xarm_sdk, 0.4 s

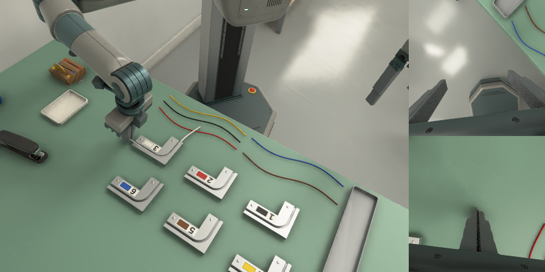R 443 -573 25, -20 -15 -97, -61 79 0, 2. L 653 104 204, 0 0 -100, 0 -100 0, 128. Camera 970 -565 729, -53 24 -81, 34 94 5
right.set_servo_cartesian([442.9, -572.6, 24.7, -179.9, -14.4, -142.4])
right.set_gripper_position(17)
left.set_servo_cartesian([652.5, 104.4, 203.7, -179.9, 0.2, 0.0])
left.set_gripper_position(850)

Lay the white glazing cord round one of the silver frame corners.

right.set_servo_cartesian([425.0, -586.3, 18.1, -179.8, -3.9, -142.4])
right.set_gripper_position(2)
left.set_servo_cartesian([652.5, 104.4, 203.8, -179.9, 0.1, 0.0])
